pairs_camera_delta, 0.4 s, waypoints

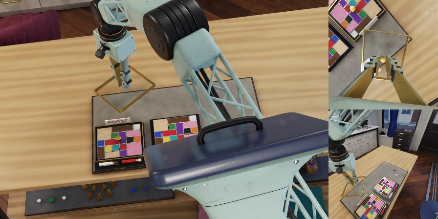R -148 -100 1816, 8 63 77, -69 -52 50, 17. Base. Camera 2301, -8 -59 -80

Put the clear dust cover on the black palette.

position x=+108 y=+70 z=-78 rotation rx=+2.9 ry=+13.7 rz=+16.4 grip=-8 | base forward=+0 left=+0 turn_left=+0.0
